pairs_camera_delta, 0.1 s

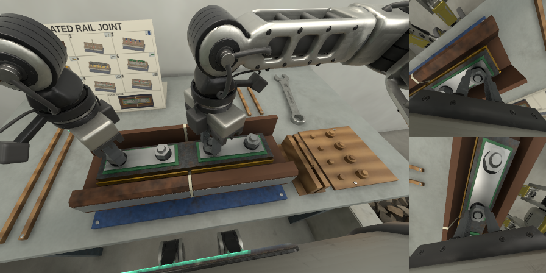R 14 15 353, 0 61 79, 61 63 -48, 29. L -194 38 335, 0 60 80, -79 -48 37, 29. Base. Head -8 53. Camera 445, 0 -61 -79

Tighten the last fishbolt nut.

R: rotation rx=+0.0 ry=+0.0 rz=-0.1 grip=-29 | L: position x=+0 y=+1 z=+0 rotation rx=-0.5 ry=-0.5 rz=+0.0 grip=-29 | base forward=+0 left=+0 turn_left=+0.0
